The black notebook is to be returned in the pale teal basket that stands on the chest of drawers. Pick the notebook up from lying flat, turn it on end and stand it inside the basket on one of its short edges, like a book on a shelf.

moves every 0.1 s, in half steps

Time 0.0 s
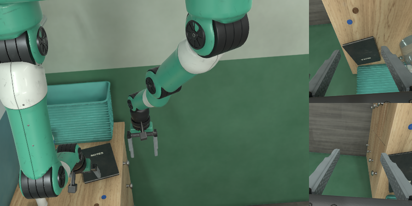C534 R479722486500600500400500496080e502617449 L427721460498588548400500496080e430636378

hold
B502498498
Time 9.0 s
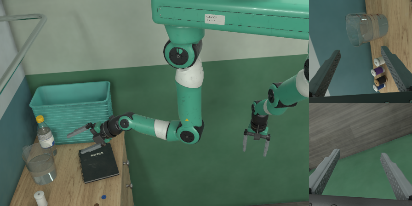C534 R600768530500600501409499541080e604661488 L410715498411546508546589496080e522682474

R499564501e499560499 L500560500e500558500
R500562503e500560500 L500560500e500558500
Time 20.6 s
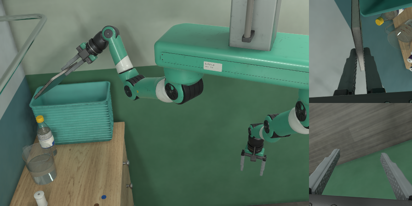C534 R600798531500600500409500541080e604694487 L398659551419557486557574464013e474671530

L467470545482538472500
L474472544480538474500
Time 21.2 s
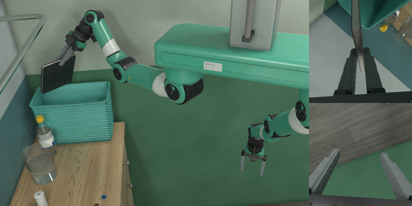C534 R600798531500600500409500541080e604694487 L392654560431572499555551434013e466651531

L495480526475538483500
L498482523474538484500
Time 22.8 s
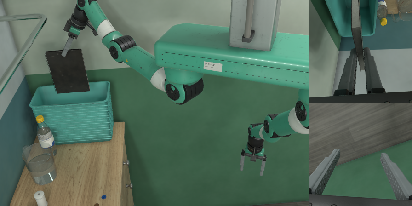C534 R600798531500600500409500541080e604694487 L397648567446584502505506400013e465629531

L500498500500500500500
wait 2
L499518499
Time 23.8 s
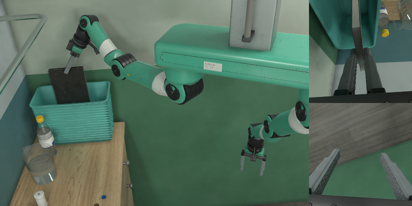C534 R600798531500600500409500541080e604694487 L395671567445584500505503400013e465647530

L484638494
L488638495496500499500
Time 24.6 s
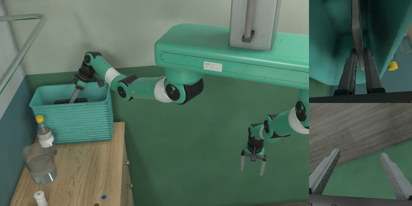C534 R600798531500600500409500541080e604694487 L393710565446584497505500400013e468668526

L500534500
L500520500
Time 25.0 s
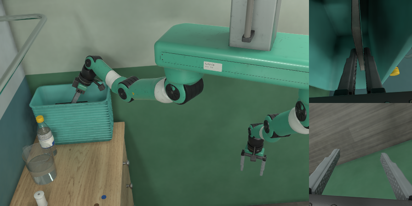C534 R600798531500600500409500541080e604694487 L392713566445584498505500400013e468670525

hold
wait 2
L501504499500500500513
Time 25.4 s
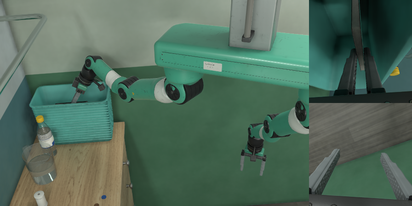C534 R600798531500600500409500541080e604694487 L392713566445584498505500400013e468670525

hold
hold
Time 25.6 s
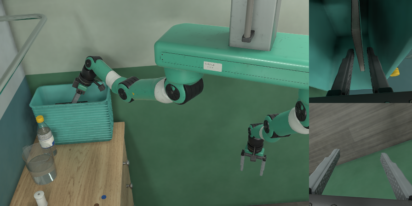C534 R600798531500600500409500541080e604694487 L393714565445584497505500400026e469670525

L500500500
L500496500
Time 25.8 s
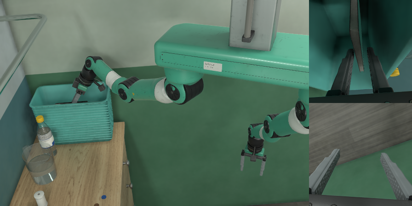C534 R600798531500600500409500541080e604694487 L393714565445584497505500400026e469670525

L504486501
L507472501
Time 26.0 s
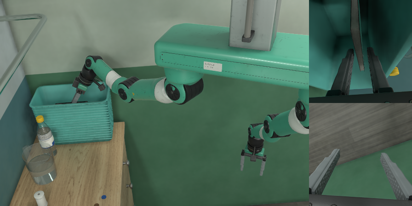C534 R600798531500600500409500541080e604694487 L393713565445584497505500400026e469670525

L516444501
L523418502
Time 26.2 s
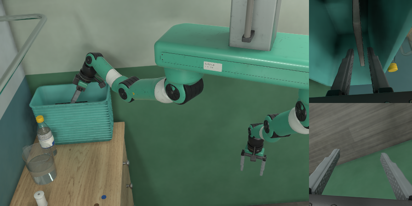C534 R600798531500600500409500541080e604694487 L394708565445584498505500400026e469670526

L531392501
L536380503499500499522
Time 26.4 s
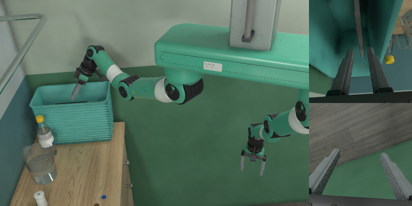C534 R600798531500600500409500541080e604694487 L397699566445584498504500400026e469669527

L534386501
L528404502
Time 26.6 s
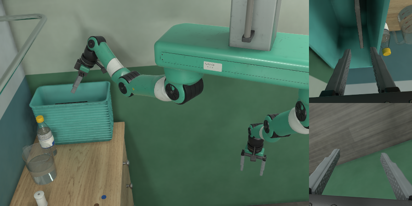C534 R600798531500600500409500541080e604694487 L400689566445584498504500400044e469666529

L518438501
hold
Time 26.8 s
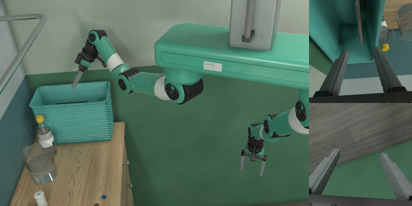C534 R600798531500600500409500541080e604694487 L401684566446584498504500400048e469663530

L504490498
hold
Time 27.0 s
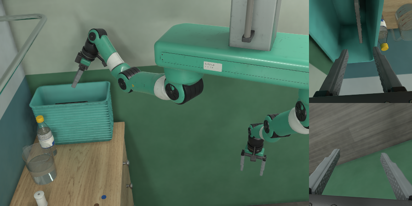C534 R600798531500600500409500541080e604694487 L401684566446584497504500400048e469662530

hold
hold
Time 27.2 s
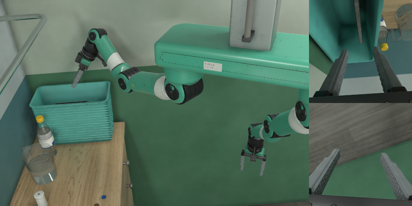C534 R600798531500600500409500541080e604694487 L401683566446584497504499400048e469662530

hold
hold
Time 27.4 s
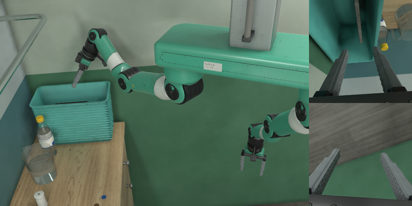C534 R600798531500600500409500541080e604694487 L401683566446584497505499400048e469662530

hold
hold
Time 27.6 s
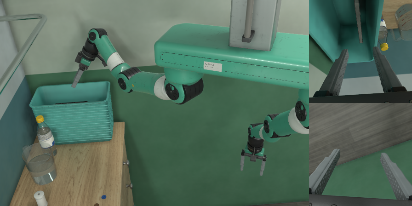C534 R600798531500600500409500541080e604694487 L401683566446584497505500400048e469662530

done
